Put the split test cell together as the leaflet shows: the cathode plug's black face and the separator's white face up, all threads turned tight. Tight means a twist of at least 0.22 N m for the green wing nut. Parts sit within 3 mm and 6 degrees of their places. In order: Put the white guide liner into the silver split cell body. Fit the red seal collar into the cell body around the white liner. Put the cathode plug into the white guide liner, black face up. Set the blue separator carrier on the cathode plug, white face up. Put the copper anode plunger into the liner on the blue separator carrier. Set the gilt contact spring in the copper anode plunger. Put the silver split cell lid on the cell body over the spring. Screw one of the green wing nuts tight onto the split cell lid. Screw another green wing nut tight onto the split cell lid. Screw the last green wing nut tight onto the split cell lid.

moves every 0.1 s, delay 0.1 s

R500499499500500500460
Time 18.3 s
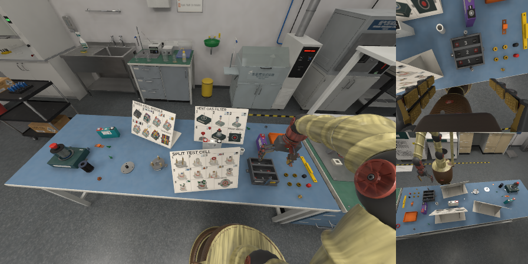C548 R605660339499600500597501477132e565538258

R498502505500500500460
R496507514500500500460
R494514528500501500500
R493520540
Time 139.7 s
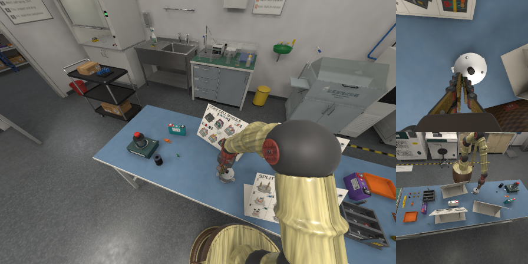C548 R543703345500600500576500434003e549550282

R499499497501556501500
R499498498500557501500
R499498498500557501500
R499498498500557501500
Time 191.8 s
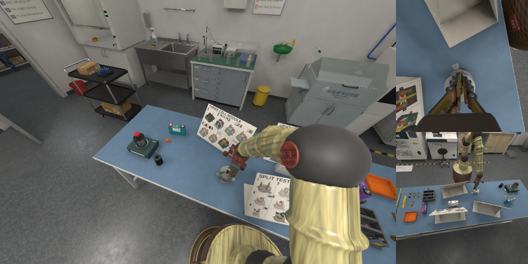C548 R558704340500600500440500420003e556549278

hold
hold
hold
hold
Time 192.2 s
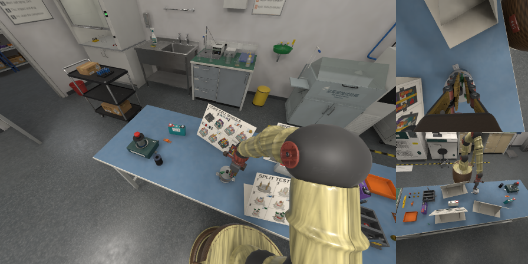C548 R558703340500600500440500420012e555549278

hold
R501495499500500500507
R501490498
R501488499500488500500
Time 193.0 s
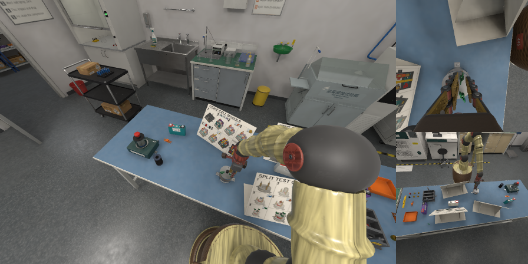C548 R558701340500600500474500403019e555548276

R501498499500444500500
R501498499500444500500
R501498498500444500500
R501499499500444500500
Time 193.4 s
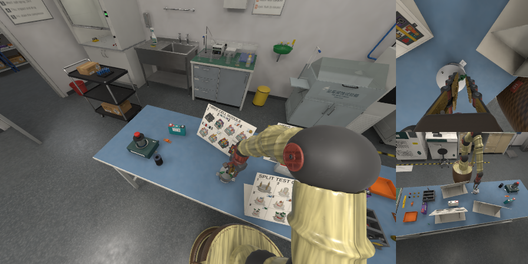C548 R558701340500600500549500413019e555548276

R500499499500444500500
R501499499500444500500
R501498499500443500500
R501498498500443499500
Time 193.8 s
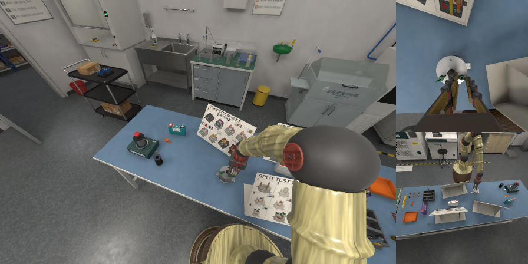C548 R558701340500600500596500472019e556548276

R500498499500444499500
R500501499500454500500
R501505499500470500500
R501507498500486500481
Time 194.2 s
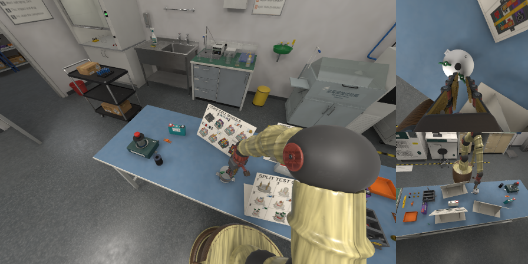C548 R558701340500600500590500544019e555548276

R501506498
R501503499500500500500
R501501499500503500500
R500499499500505500500
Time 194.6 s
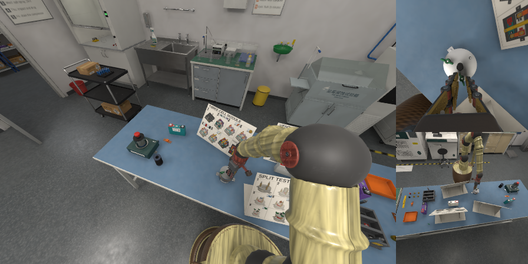C548 R558704339500600500584500555019e556549278

R501498499500505500500
R501498498500516500500
R500499498501535500500
R501499499501550500500
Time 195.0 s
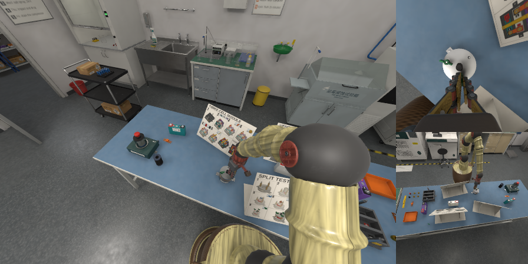C548 R558704340500600500589500546004e556549279

R501499499501555500500
R501499499501556501500
R501499499501556501500
R502499499501556500500
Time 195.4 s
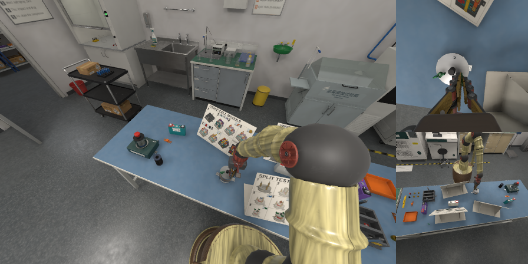C548 R558704340500600500597500476003e556549278

R502499499500557500500
R502499499500557500500
R502499499501556500500
R502499499501556500500
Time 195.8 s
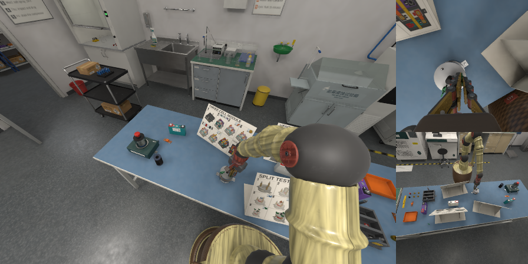C548 R558704340500600500552500414003e556549279

R502499499500556500500
R502499499500557500500
R502499498500557500500
R502499498501545500500
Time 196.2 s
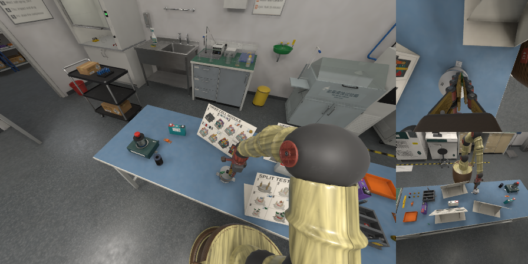C548 R558704340500600500477500403003e556549279

R502498498500526500500
hold
hold
hold
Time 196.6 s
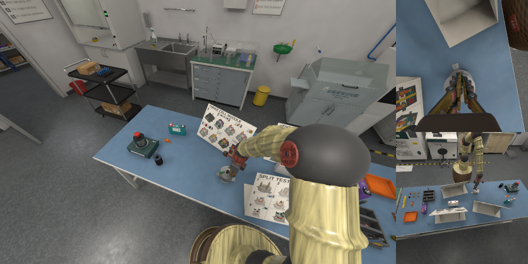C548 R558704340500600500440500420003e556549278

R502498498500499500510
R502498498500499500506
hold
hold
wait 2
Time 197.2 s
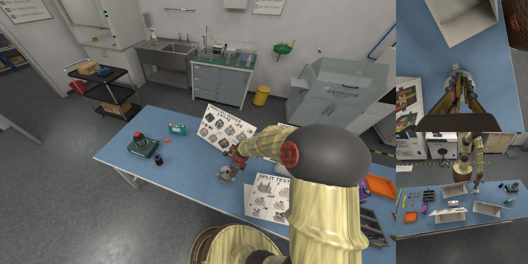C548 R558704339500600500440500420008e556549278

hold
hold
R500496499500500500507
R501490498
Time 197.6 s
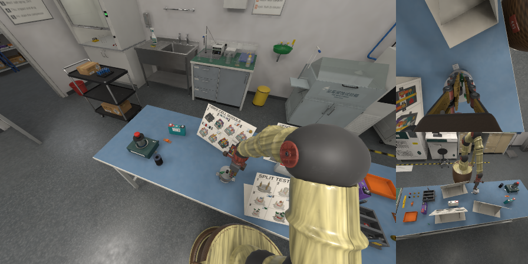C548 R558704340500600500441500420012e556549278

R501488499501489500500
R501492498500468500500
R501497499500451500500
R501499500500444500500
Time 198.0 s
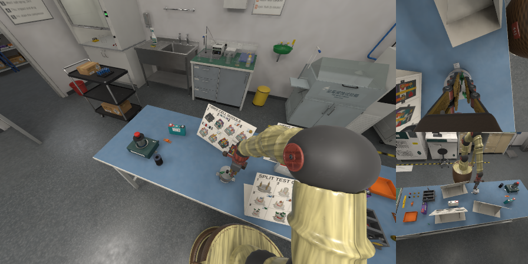C548 R558701340500600500456500410015e555548276

R501499500500444500500
R500498498500444500500
R500498498500444500500
R501498498500444500500
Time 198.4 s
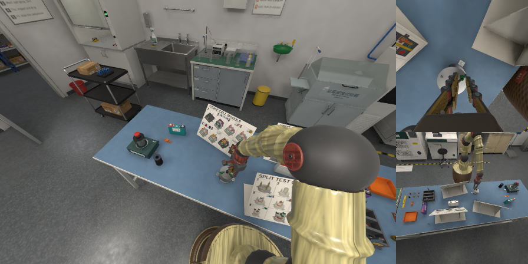C548 R558701340500600500531500405019e555548276

R501499499500444499500
R501499499500444500500
R501498499500444500500
R501498499500444500500
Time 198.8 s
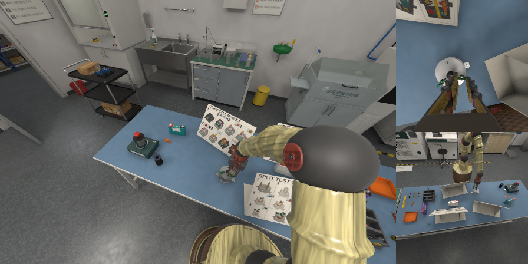C548 R558701340500600500589500454019e555548276

R501498499500444500500
R500499499500443500500
R501501499500453500500
R501505499500470500500
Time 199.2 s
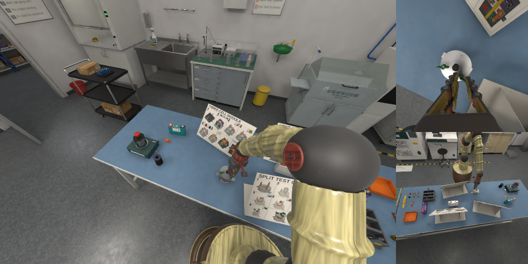C548 R558701340500600500595500530019e556548276

R501507498500486500481
R500506499
R500503499500500500500
R501500499500503500500
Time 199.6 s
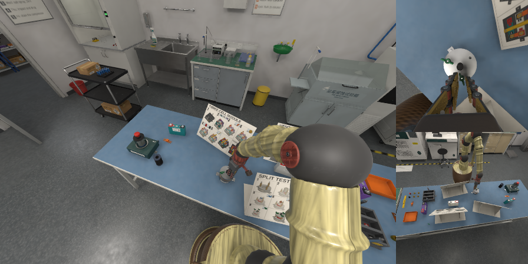C548 R558703340500600500583500555019e556549278

R501499498501505500500
R501498498501506500500
R501499498500516500500
R501499499500534500500
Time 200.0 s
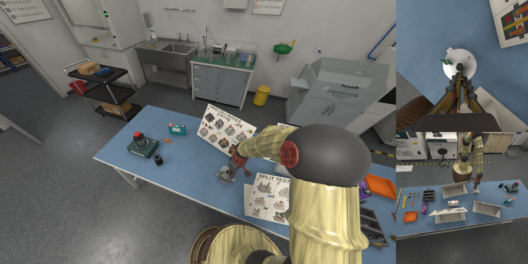C548 R558704340500600500586500551004e556549278

R501499499500549500500
R501499499500556500500
R501498499500557500500
R501498499500556500500
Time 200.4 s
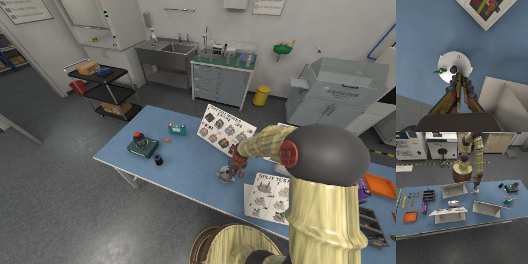C548 R558704340500600500600500495003e556549279

R501498499501556500500
R501498499501556500500
R502498499501556500500
R502498499501556500500
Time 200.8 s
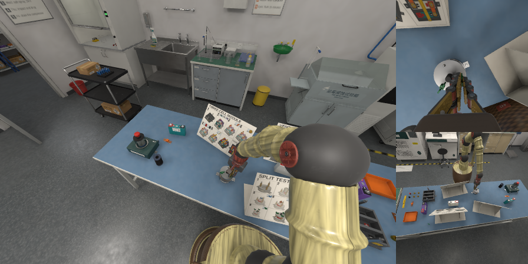C548 R558704340500600500568500426003e556549278

R502498499500557500500
R502498498500557500500
R502498498500556500500
R502498498501556500500
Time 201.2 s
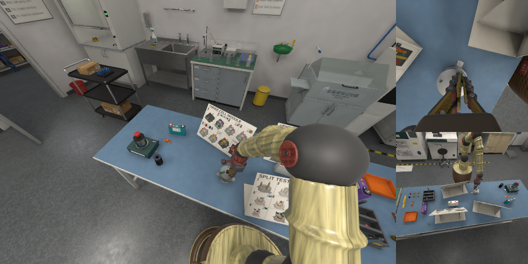C548 R558704340500600499496499400003e556549279

R502498498501545500500
R502498498500524500500
R502498498500507500500
hold
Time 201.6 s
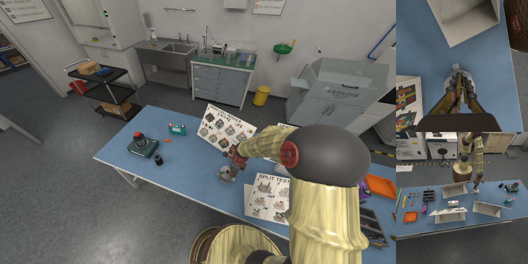C548 R558704340500600500441500419003e556549278

hold
R502498498500500500510
R502498498500500500506
hold
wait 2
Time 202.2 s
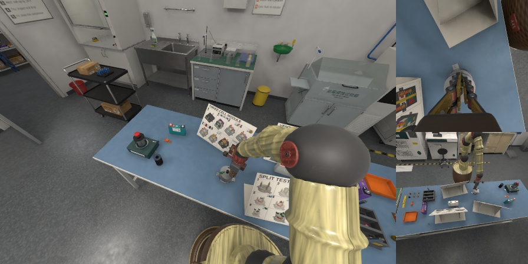C548 R558704340500600500440500420003e556549278

hold
hold
hold
R500497499500499500507
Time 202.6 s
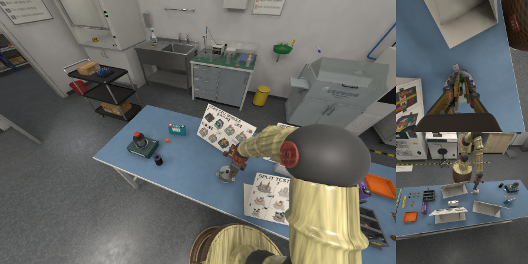C548 R558704340500600500440500420012e555549278

R500493499
R501488499500496500500
R501490499500479500500
R501495498500459500500
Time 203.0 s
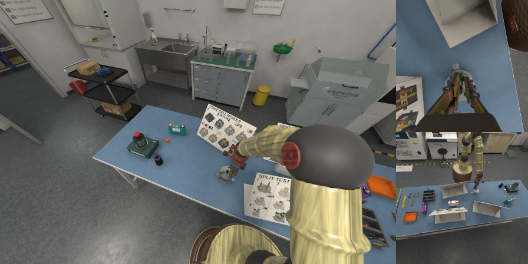C548 R558702340500600500442500419015e555548277

R500499499500447500500
R501498499500444500500
R501498499500443500500
R501498498500443500500
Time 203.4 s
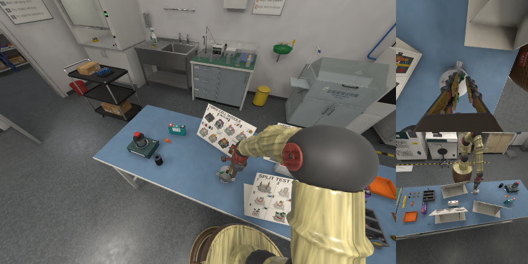C548 R558701340500600500502500400019e555548276

R500499499500444500500
R501498499500444500500
R501498499500444500500
R501498499500444500500
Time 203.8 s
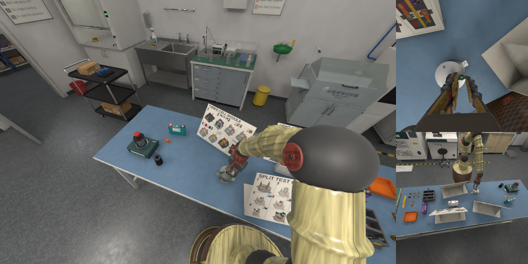C548 R558701340500600500572500431019e555548276

R501499499500444500500
R501499499500444500500
R501499499500444500500
R500499499500447499500
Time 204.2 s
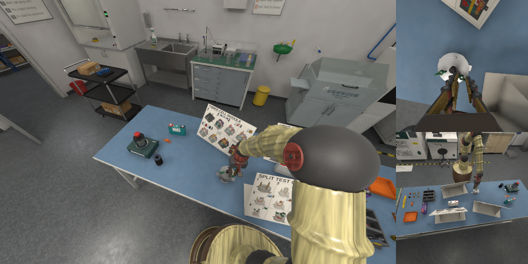C548 R558701340500600500600500501019e556548276

R500502499500461499500
R500506498500478500481
R501507498
R501505499
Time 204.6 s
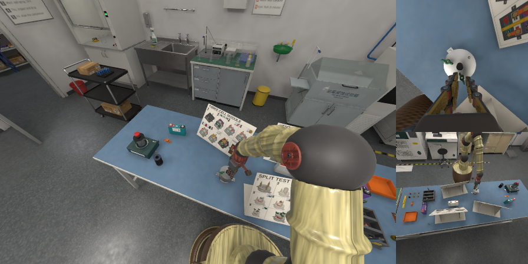C548 R558702340500600500584500554019e555549278

R501501499500502500500
R501499499500504500500
R501498498500505500500
R501499498500508500500
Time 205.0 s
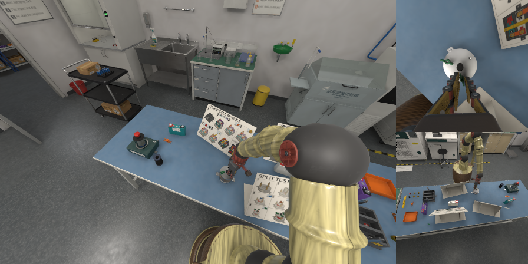C548 R558704340500600500585500553012e556549279

R501499499501525500500
R501499499501543500500
R501499499500554500500
R501499499500556500500
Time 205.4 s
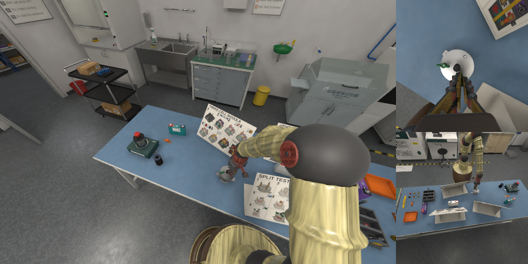C548 R558704340500600500597500523003e556549279

R501499499500556500500
R501499499501556500500
R502499499501556500500
R502499499501557500500
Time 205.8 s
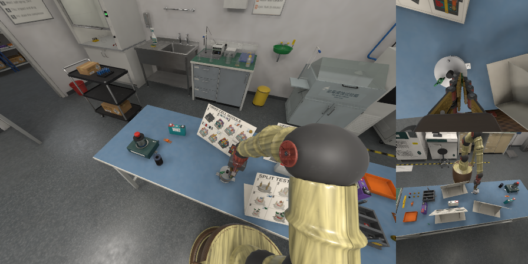C548 R558704340500600500586500449003e556549279

R502499499501557500500
R502498499501556500500
R502498499500556500500
R502498499500556500500
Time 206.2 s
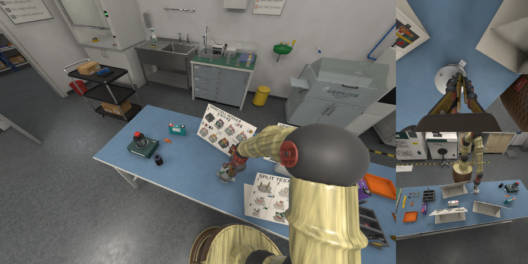C548 R558704340500600500525500403003e556549279

R502498498500556500500
R502498498501553500500
R502498498501535500500
R502498498500515500500
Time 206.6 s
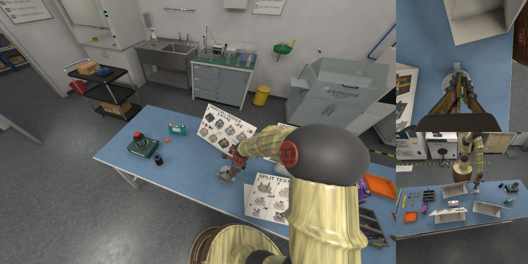C548 R558704340500600500452500412003e556549278

R502498498500503500500
hold
hold
R502498498500499500510
